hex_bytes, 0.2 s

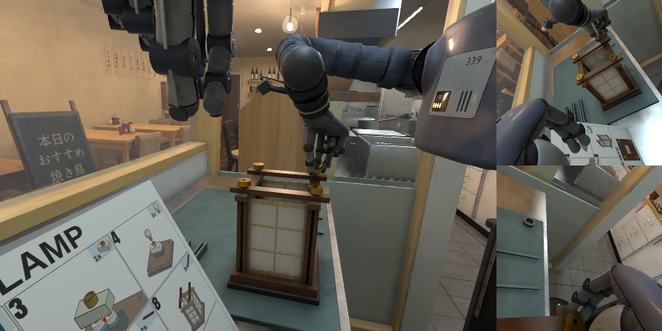R 155 141 557, 0 100 0, 71 0 70, 18, tips 14 28 124, 24 61 126, 6 61 125, -10 40 59, -21 39 54. L -31 -4 152, 0 100 0, -5 0 -100, 20, tips 15 -29 124, 24 -65 125, 6 -64 125, -10 -40 66, -21 -39 60. Base. Camera 380, 1 24 97, 100 -2 0

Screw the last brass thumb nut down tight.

7FB7FE7FE7FC80BCA2F8780B80F80680080080080080080080180B7ED7F680E7E7800800800800800800C97800800800800800800800800800800800800800800800800800800
